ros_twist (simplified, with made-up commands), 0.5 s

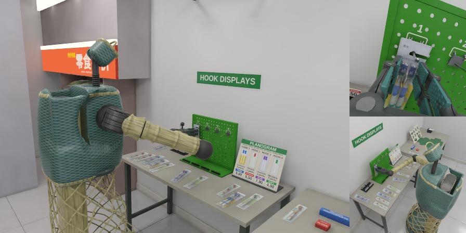R 860 27 242, 99 9 -9, 9 -100 1, 34. Base. Camera -499 -1481 798, 59 78 -21, 80 -60 2

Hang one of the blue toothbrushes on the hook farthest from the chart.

twist: {linear: {x: 0.003, y: 0.000, z: -0.002}, angular: {x: 0.01, y: -0.03, z: 0.00}}
gripper: {position: 0.055}
cmd_vel: {linear: {x: 0.000, y: 0.000}, angular: {z: 0.000}}
